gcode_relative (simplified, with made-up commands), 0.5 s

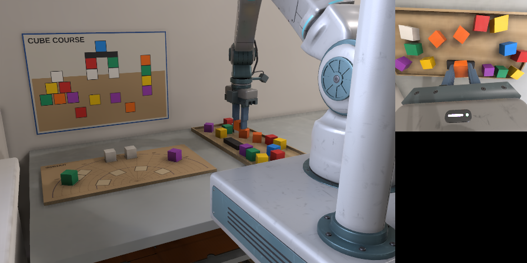R 614 -125 78, 1 0 -100, -99 -12 -1, 29. Base. Camera -318 469 382, 87 -41 -29, -43 -90 -1

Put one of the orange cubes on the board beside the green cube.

G91 G1 X-8.6 Y114.7 Z4.0 A0.2 B0.1 C10.5 S0.4
